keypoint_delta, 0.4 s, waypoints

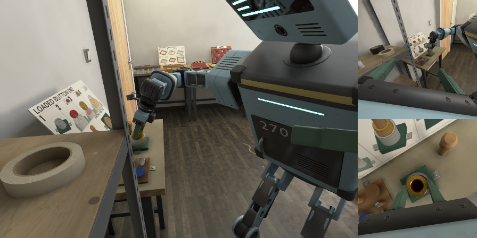R -194 382 743, -39 92 8, 21 0 98, 50. L 174 135 228, -74 17 66, 65 42 63, 110. Base. Camera 449, -2 40 92, 100 5 0

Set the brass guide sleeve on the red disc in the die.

R500500500497500489502500512 L500500500 B500500500
